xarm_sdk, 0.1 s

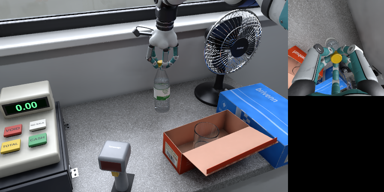R 557 -599 221, 10 -12 -99, -63 -77 3, 24, tips 0 -20 145, 18 -6 145, 11 17 145, -13 16 145, -19 -6 145. Camera 271 171 612, 35 -76 -55, -91 -42 -1
arm.set_servo_cartesian([557.3, -598.7, 220.7, 178.4, -8.8, -39.0])
arm.set_gripper_position(129)
arm.move_thumb(0.0, -19.7, 144.9)
arm.move_index(18.3, -5.9, 144.7)
arm.move_middle(11.2, 16.6, 145.0)
arm.move_ring(-12.7, 15.6, 145.2)
arm.move_little(-18.6, -5.7, 144.6)

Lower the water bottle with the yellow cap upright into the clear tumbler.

arm.set_servo_cartesian([541.0, -587.9, 254.3, 178.4, -8.8, -38.9])
arm.set_gripper_position(44)
arm.move_thumb(0.0, 7.3, 125.9)
arm.move_index(-17.7, 6.1, 114.7)
arm.move_middle(-10.8, -15.4, 115.0)
arm.move_ring(11.3, -14.4, 114.2)
arm.move_little(17.4, 5.3, 115.6)
